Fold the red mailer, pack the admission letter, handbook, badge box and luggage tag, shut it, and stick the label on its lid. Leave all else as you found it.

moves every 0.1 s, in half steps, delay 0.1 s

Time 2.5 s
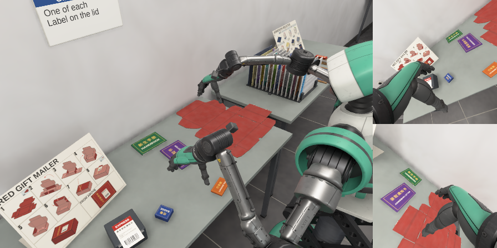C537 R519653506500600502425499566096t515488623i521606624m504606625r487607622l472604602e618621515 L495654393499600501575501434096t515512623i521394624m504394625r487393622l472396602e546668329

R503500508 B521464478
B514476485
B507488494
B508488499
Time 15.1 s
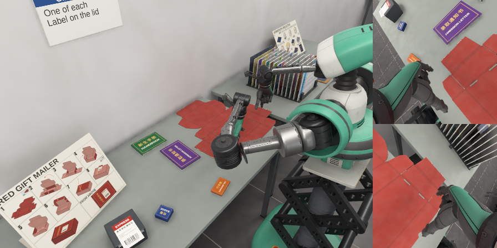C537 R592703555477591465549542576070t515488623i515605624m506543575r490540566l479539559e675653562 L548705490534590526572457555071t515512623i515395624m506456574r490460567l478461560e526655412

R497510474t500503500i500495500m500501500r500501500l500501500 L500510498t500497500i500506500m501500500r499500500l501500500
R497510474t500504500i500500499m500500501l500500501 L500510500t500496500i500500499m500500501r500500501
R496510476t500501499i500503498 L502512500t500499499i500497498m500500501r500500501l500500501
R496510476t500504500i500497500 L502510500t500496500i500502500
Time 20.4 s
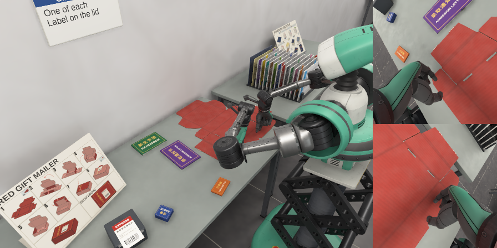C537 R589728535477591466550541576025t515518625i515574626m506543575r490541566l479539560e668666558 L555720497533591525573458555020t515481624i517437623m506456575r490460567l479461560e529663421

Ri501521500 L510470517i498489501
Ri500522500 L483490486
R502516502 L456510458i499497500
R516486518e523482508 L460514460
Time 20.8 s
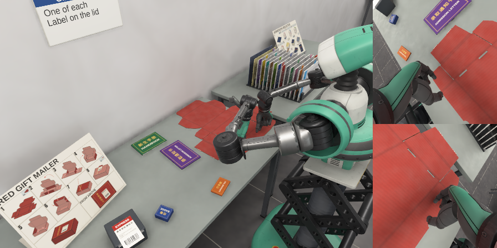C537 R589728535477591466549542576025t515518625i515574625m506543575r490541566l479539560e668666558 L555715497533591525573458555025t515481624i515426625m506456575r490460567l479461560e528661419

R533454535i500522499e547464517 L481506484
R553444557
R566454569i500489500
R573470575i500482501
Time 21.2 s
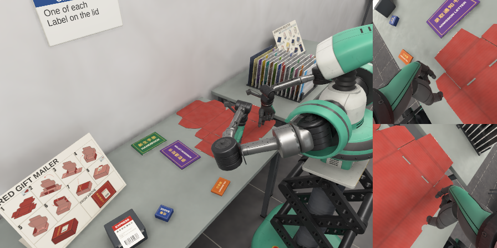C537 R595721541477591465549542576036t515518625i515595625m506543575r490541566l479539560e675660561 L551717494534591526573458554026t515481624i515425625m506456575r490460567l479461560e527661416

R573480575i500484501
R573486577i500492500
R569492573 L498506498
R549522553 L487528487
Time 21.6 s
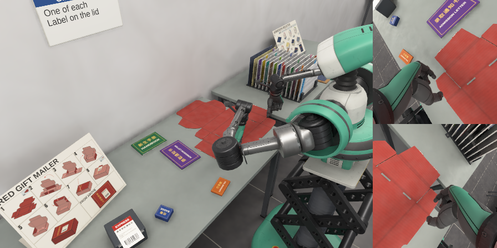C537 R610716557477590464549543576027t515518625i515576626m506543575r490541566l479539560e694653560 L551716494533591526573458554026t515481624i515425625m506456575r490460567l479461560e527661416

R525558529 L478552476
R507588507e494520497 L482558480
R498594498e484524500 L494548495
R493566491 L509528511
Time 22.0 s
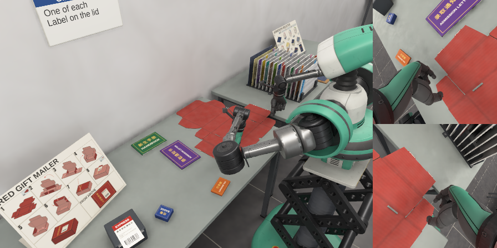C537 R616726564477590464549543576026t515518625i515576626m506543575r490541566l479539560e699654558 L548725491534591525573458554026t515481624i515425625m506456575r490460567l479461560e528663412

R485528485 L520514520
R482502480 L524500524
R480494476 L524498522e503500530
R482470478 L520494520
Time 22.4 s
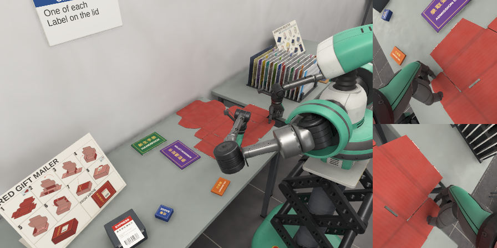C537 R614735562477590464549543576026t515518625i515576626m506543575r490541566l479539560e695657559 L551729494533591525573458555026t515481624i515424625m506456575r490460567l479461560e529665416

R482446482 L516490518
R480442480 L518478520i502507500
R478452476i500495500 L520466522i502510500
R475460471i500494499 L525460529i503514500
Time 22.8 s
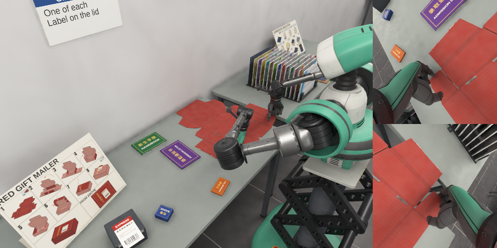C537 R611726558477591465550542576028t515518625i515579626m506543575r490541566l479539560e693656559 L554726497533591525573459555031t515481624i513415625m506456575r490460567l479461560e529665421

R471464467i501493499 L533460533i503519499
R465470464 L536468540i501510499
R460474460i500498500 L538474542i499499500
R456488454i500501501e449506507 L542488544i499496500
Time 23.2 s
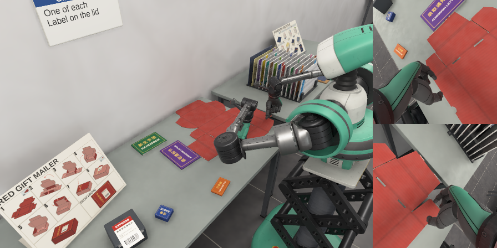C537 R605719552477590464549543576025t515518625i516573625m506543574r490541566l479539560e688656560 L560719504533591525573458555023t515481624i516430625m506456575r490460567l479461560e530664428

R458502454i500502501e447512503 L544502544i499496500
R464518460496500504500i500502500e460518498 L538518540502500496500
R469528467491500505500 L531528533507500493500
R476532476491500507500 L522532524507500491500
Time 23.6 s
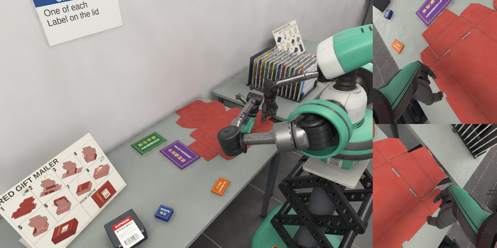C537 R597718543476590463549544575026t515518625i516575626m506543575r490541566l479539560e678659561 L568719513534590526572457554025t515481624i515425625m506456575r490460567l479461560e535666439

R484532480491500505500 L516532518507500493500e508510503
R489530489493502505500 L511528511507500495500
R493524491494500503500 L507524507507500495500
R496516496 L504516504
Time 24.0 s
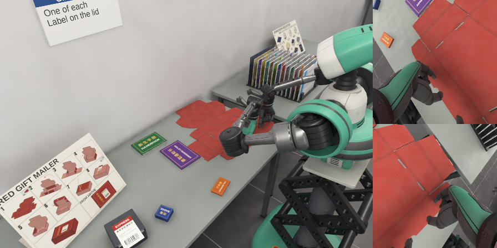C537 R592725538473587458547550572026t515518625i515575625m506544575r490541566l479539560e676662560 L572725517539587530570451552025t515481624i515425625m506456575r490460567l479461560e537669440

R498508498498500502500 L502508502
hold
R502498502 L500498498
R506480505504500498500 L495480493498500504500
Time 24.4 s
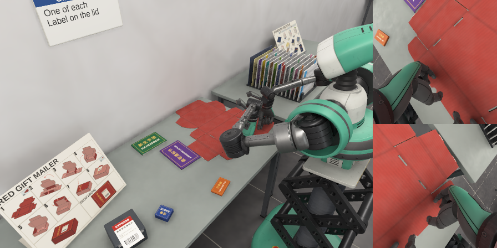C537 R592727538472585456547552571026t515518625i515575625m506544575r490541566l479539560e676663560 L573727518541586531569449552025t515481624i515425625m506456575r490460567l479461560e537670440

R511460509509500495500 L489460489493500507500
R517440516513500493500 L486440483491500511500
R520428522513500491500 L482428478491500511500
R524420526 L476422474493500507500e479458492
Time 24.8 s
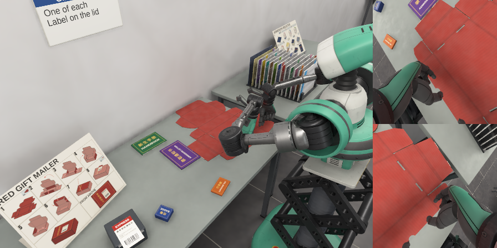C537 R594720540474588461548547574026t515518625i515575625m506544575r490541566l479539560e677661561 L571720515537589528571454553025t515481624i515425625m506456575r490460567l479461560e536667440

R526422527 L473424471e471442483
R518450518 L482450480e477454486
R507480507 L493480491
hold
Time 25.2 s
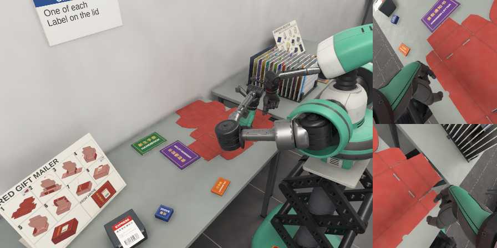C537 R599706545476590464549543576026t515518625i515575625m506544575r490541566l479539560e681654562 L566706510533591526573458554025t515481624i515425625m506456575r490460567l479461560e531657438

hold
hold
hold
R476510474502504500500 L468508477500502500500
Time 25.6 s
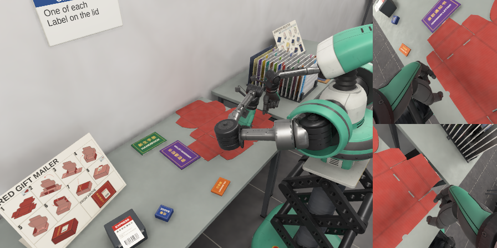C537 R599706545476590464549543575026t515518625i515575625m506544575r490541566l479539560e681655562 L566706510534591525573458555025t515481624i515425625m506456575r490460567l479461560e531657438

R451518449502508500500e434516498 L436516454500506500500
R436522436500510498500 L416520438500508500500
R436522438500510500500 L416520436500508500500
R445530442500508500500 L420520438500508500500
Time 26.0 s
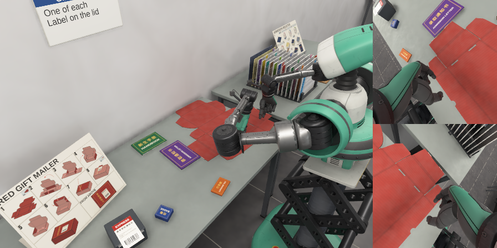C537 R591709537475590465553543573026t515518625i515575625m506544575r490541566l479539560e670657561 L556709503534591524574458552025t515481624i515425625m506456575r490460567l479461560e528657427

R456538454500508500500 L423520442500508500500
R475550471 L433530449500506500500e495490429
R487556487 L444542458500504500500e499494448
R498554496 L468556477
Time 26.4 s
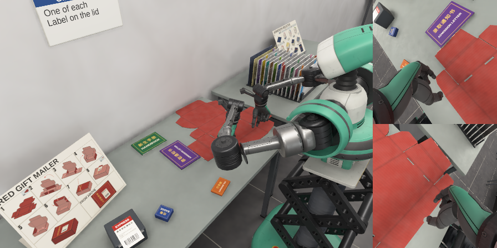C537 R581716528474591467557542570026t515518625i515575625m506544575r490541566l479539560e658663558 L540714491536591522577458548025t515481624i515425625m506456575r490460567l479461560e526655410

R500542500 L489560491
R502532500 L500554498
R502522500e502500500 L500538500
R500516500 L500526500
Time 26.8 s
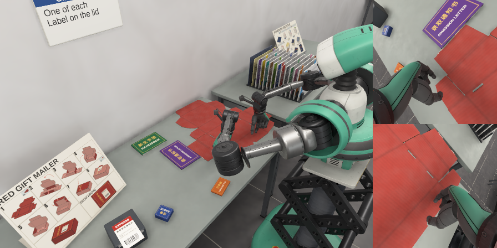C537 R581727527474590466557543570026t515518625i515575625m506544575r490541566l479539560e658667556 L536726487536591522577458547025t515481624i515425625m506456575r490460567l479461560e527658406

R500514502 L500520500
R500510500
L502504500500502500500
hold
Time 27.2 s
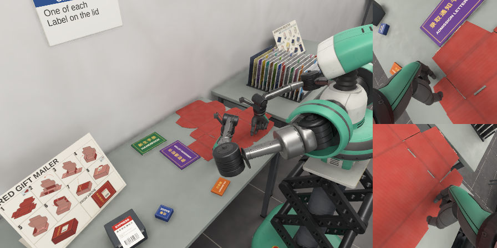C537 R581728527474591467557542571025t515518625i515574625m506544575r490541566l479539560e658667556 L536729487536591522578458547025t515481624i515426625m506456575r490460567l479461560e527659407

Ri499503501 Li500498501
hold
R498512498i499504501 L504500504
R498518498 L509496509i500497501
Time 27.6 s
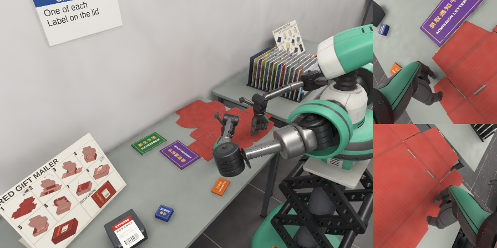C537 R581728527474591467557542571025t515518625i515573625m506543575r490541566l479539560e657667556 L536729487535591522578458547025t515481624i515426625m506457575r490460567l479461560e527659407

R498518496i500505501 L513496513
Ri500507502 L515498515
Ri500509502 L513500515i500501499
Ri500510502 L511500513
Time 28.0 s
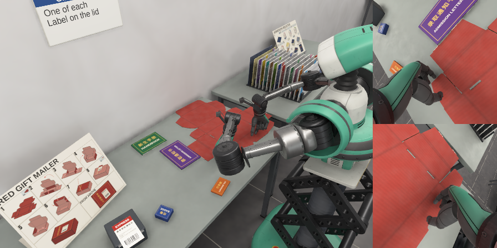C537 R581729528474591468557541571024t515518625i515570625m506543574r490541566l479539560e658667556 L539729490536591522578458547026t515481624i515423626m506457575r490460567l479461560e527660409

Ri500511502 L507500509
Ri500512502 Li500502500
R496518496496500502500 Li500504500
Ri500513501 Li500505500
hold
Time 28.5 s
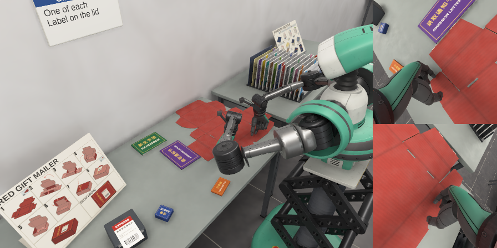C537 R581729528474591468557541571024t515518625i515572625m506543574r490541566l479539560e657667556 L540728491536591522578458547027t515481624i515422625m506456575r490460567l479461560e527660411

Ri501514501 L504502504i501506500
R498518496 L505502507
Ri501515502 L505502507i501507500
Li501509499
Ri500516501
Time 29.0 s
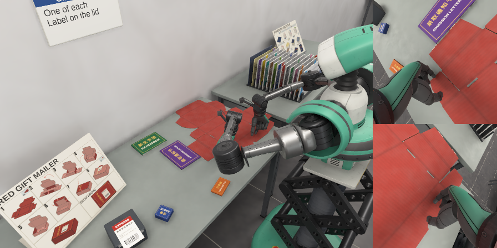C537 R581728527473591468557541571025t515518625i515572625m506544575r490541566l479539560e657667556 L540728491535591522578459547028t515481624i515421626m506456575r490460567l479461560e527660411

Li501511499
Ri500517501 L505502507i501511499
Ri500517501 L507500507i501512499
L507496509
Ri500518501 L507490509i502514498
L507486509i502515498
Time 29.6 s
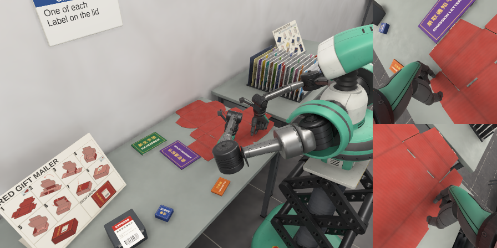C537 R581728527473591468557541571025t515518625i515573625m506544575r490541566l479539560e657667556 L540728491535591521578459547028t515481624i514420626m506456575r490460567l479461560e527660412

L509482509i502516498
Ri500519500 L511480511i502517497
L515476513i503518497
L519474516i503519497
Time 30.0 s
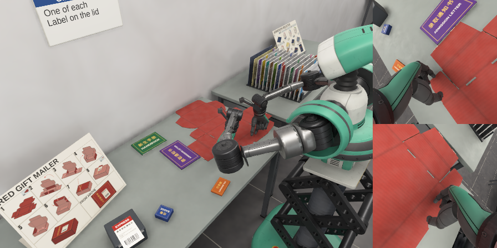C537 R581728527473591468557541571025t515518625i515574625m506544575r490541566l479539560e657667556 L540724491535591522578459547028t515481624i514420626m506456575r490460567l479461560e527659412

L522472520e496488516
Ri500519500 L524470524i503520497
L530470527i503521496
L514472517i499495501
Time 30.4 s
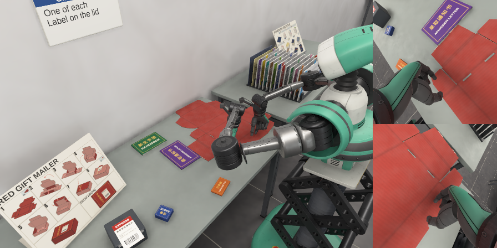C537 R581728527473591468557541571026t515518625i515575625m506544575r490541566l479539560e657667556 L544718494535591522578459547020t515481624i517435624m506456575r490460567l479461560e526657415

L481490488i498487503
R502514500i499520501 L450510461i498487502
R517484514i499521501 L455514464
R537452532
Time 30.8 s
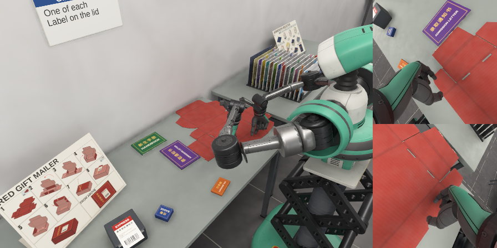C537 R581728527473591468557542571026t515518625i515574625m506544575r490541566l479539560e657667556 L541716492536591522578458547024t515481624i516427625m506456575r490460567l479461560e526656412

R559444552i499513499
R572454561i500489500 L504498502
R580472566i501483500e595462515
R580480566i501485500e598460507
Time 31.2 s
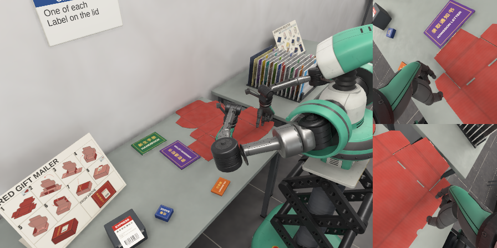C537 R592719537473590467557543570034t515518625i514591626m506544575r490541566l479539560e671662560 L539716491536591522578458546025t515481624i515425625m506456575r490460567l479461560e526656409

R580484568 L498502498
R576492566 L496506498
R556524548 L487528489
R530560525 L476550480
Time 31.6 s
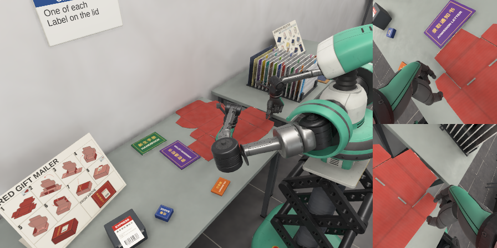C537 R608716550473590467557543570027t515518625i515576626m506544575r490541566l479539560e690654560 L539717490536591522578458546025t515481624i515425625m506456575r490460567l479461560e526656409

R507588507 L482558482
R496594500 L495548493
R491566491 L511528509
R485528487 L520512520
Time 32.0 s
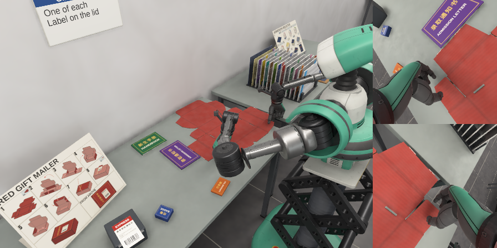C537 R611731553473590466557543570027t515518625i515576626m506544575r490541566l479539560e693658559 L536727487536591522578458547025t515481624i515425625m506456575r490460567l479461560e527659406

R480504482e476504504 L526502523e499502528
R478494480 L524498520
R478470480 L520494518
R478446480i501494499 L517490514
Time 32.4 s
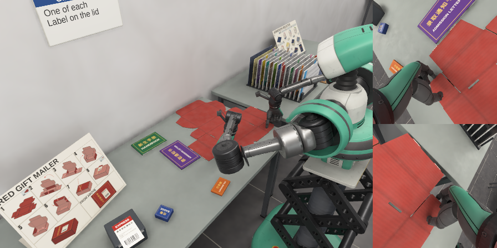C537 R608734551473591467557543570029t515518625i515580626m506544575r490541566l479539560e688660559 L540728492536591522578458547026t515481624i515423625m506456575r490460567l479461560e527660411

R476440480t500506499m500500499l500500499 L519478516i500504500
R472448475t500507499m500500497r500500498l500500498 L524466518
R471458471t500506499i501489500 L530460523i501510500
R465462466t500504499i501490500m500500497r500500497l500501498 L535462530i502514500
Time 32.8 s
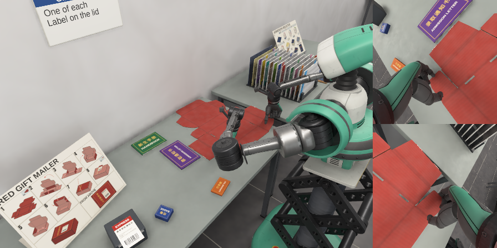C537 R604724548473591468557542570025t515523624i515582625m506543573r490541565l479539559e685659560 L543724494535591521578459547030t515481624i513416625m506456575r490460567l479461560e527660415

R459472462t500504499i501490499m500500498l500501498 L543468536i503519500
R455478464t500493501i500499500m500500503r500500502l500500502 L542476540i501504500
R452488461r500500502l500500502e442506500 L546488541i500497500e509502553
R452500459i499502501r500500502 L546502541e513506553
